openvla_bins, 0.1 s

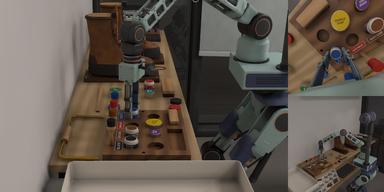R -43 50 1604, -1 93 37, -37 34 -86, 45. Base. Camera 687, 1 -93 -37

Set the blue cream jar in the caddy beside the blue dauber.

128 128 128 128 128 128 101 128 128 128
